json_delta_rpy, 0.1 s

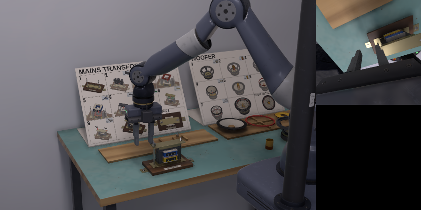R 432 345 100, -1 1 -100, -9 -100 -1, 36. Base. Camera -783 857 689, 86 -40 -33, -42 -91 0

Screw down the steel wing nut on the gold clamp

{"arm": {"position": {"x": -6.7, "y": -5.2, "z": 0.0}, "rotation": {"roll": 0.0, "pitch": 0.1, "yaw": 2.6}}}
